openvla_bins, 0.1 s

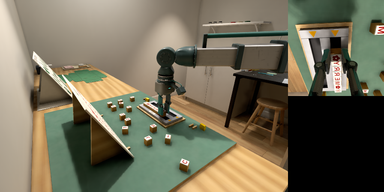R 86 62 661, 0 93 38, -84 21 -51, 21. Base. Camera 370, -1 -93 -38

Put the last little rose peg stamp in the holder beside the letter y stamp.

128 130 130 128 128 128 32 128 128 128
